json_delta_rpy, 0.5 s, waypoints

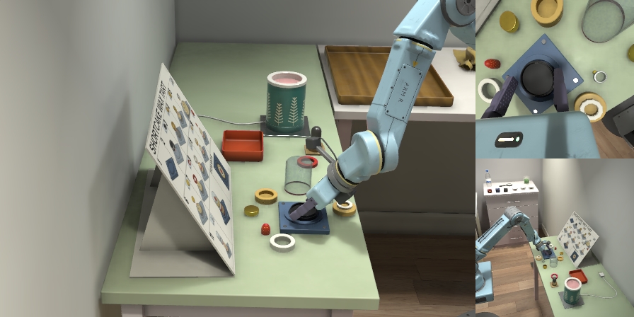R 619 183 33, 56 -32 -76, -50 -87 -1, 64. Camera 753 1462 782, 1 -89 -46, -100 -2 1

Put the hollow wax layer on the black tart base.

{"arm": {"position": {"x": -2.4, "y": -3.6, "z": 5.4}, "grip": 0.94}}
